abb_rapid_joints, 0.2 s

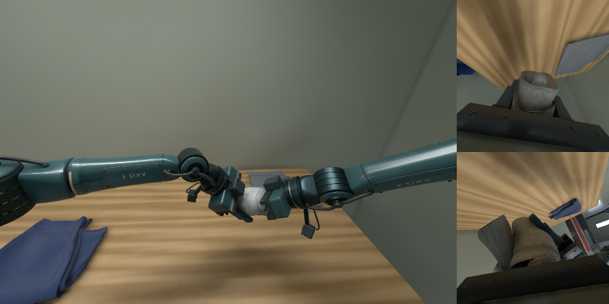R joints -50 135 34 123 -107 -2 -143, 458 -80 1019, 40 74 -54, -83 54 13, 9. L joints 92 22 -96 96 -81 44 138, 465 -91 997, 9 -65 -75, 90 -26 34, 54. Torso joints 394. Base. Head -5 28. Camera 120 -7 1351, 88 -7 -46, -8 -100 0
T_ROB_R: MoveAbsJ [-50.3,135.3,33.5,122.7,-107.2,-2.5,-142.9], vmax, fine, tool0;
T_ROB_R: g_MoveTo 9.2;
T_ROB_L: MoveAbsJ [92.5,22.0,-96.0,96.3,-80.6,43.9,137.6], vmax, fine, tool0;
T_ROB_L: g_MoveTo 54.4;
Set_torso [394.4];
Set_base [0.0,0.0,0.0];
Set_head [-4.6,27.6];

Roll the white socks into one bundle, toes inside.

T_ROB_R: MoveAbsJ [-48.4,135.0,31.8,123.4,-107.2,-3.1,-142.4], vmax, fine, tool0;
T_ROB_R: g_MoveTo 12.3;
T_ROB_L: MoveAbsJ [92.3,22.2,-96.1,96.3,-80.7,43.8,137.5], vmax, fine, tool0;
T_ROB_L: g_MoveTo 49.4;
Set_base [0.0,0.1,0.0];
